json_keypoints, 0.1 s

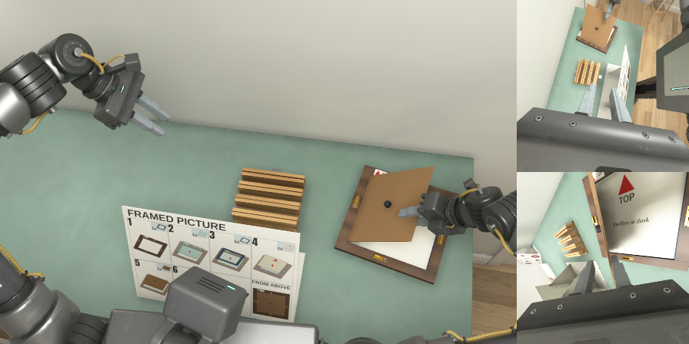R 450 -382 163, 19 61 -77, -23 -73 -64, 30. L 480 142 505, -6 -57 -82, -99 10 0, 26. Camera -20 -178 1295, 45 13 -88, 9 -99 -10
{"right": {"points": [426.8, -456.2, 255.3, 455.6, -364.1, 179.7, 443.9, -400.8, 147.2]}, "left": {"points": [487.3, 210.3, 603.2, 457.4, 144.3, 504.8, 503.1, 139.7, 504.7]}}

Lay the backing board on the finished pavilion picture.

{"right": {"points": [425.6, -459.1, 250.1, 454.6, -367.0, 174.5, 442.9, -403.7, 142.1]}, "left": {"points": [487.4, 210.5, 603.1, 457.5, 144.5, 504.7, 503.2, 139.9, 504.6]}}
